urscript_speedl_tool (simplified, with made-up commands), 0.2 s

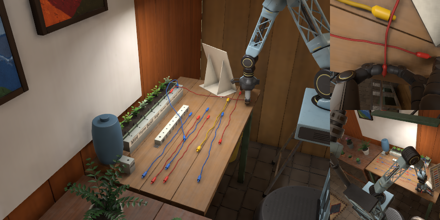R 473 946 1674, 5 100 6, 18 -7 98, 9, tips 0 -18 157, 30 124 157, 0 14 161, -30 125 157. Base. Camera 1750, -2 51 86, 100 3 0

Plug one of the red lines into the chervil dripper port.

speedl(in_tool([0.000, 0.000, 0.000, 0.00, 0.00, 0.00]), a=5)
rq_move(255)
set_thumb([0.000, 0.038, -0.024])
set_index([0.000, -0.030, 0.025])
set_middle([0.000, -0.072, -0.047])
set_ring([0.000, -0.027, 0.024])
set_base([0.000, 0.000, 0.00])
